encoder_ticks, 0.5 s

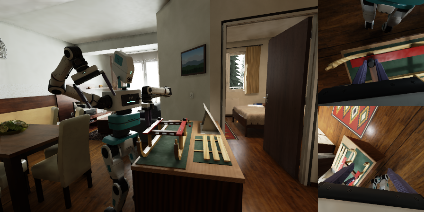R joints -5 115 32 80 -49 101 -129, 407 -435 445, 26 32 -91, -60 -69 -42, 128. L joints 99 5 -85 93 -81 95 107, 381 -50 217, 0 0 -100, -31 95 0, 30. Torso joints 389. Base. Camera 1105 -858 504, -60 79 -14, 80 60 -5
1993,3352,2415,2960,1485,3192,580,128,3172,2105,1085,3110,1127,3133,3270,30,389,0,0,2048

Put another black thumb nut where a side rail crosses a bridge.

1992,3352,2415,2960,1485,3192,580,128,3165,2103,1074,3111,1117,3127,3271,20,389,0,0,2048
